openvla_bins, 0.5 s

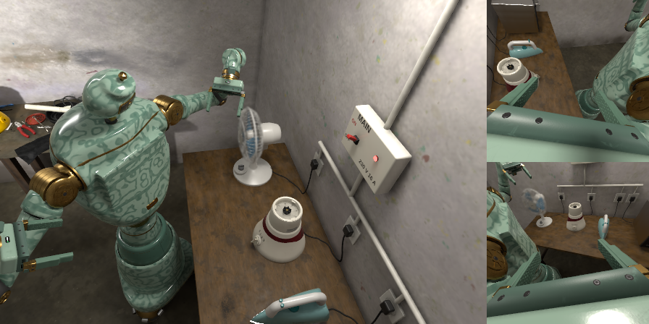R -448 191 735, 72 1 69, 58 54 -61, 110. L -76 -195 1137, -19 98 -8, -97 -18 13, 110. Camera 1196, 6 -69 -72

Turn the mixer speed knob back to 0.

137 133 131 124 114 133 255 128 128 128 128 128 128 255
